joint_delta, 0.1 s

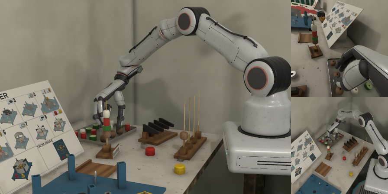R joints 41 56 66 -112 -86 117, 623 -285 59, -20 28 -94, 82 58 0, 29, tips 21 42 176, 34 92 178, 9 92 178, -14 57 94, -30 56 85. Torso joints 530. Base. Camera 278 1291 522, 13 -97 -21, -99 -13 0

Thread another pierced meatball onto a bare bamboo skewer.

R500504498500502498499t500499500i500500500m500500500r500501499l500500500 B500500500
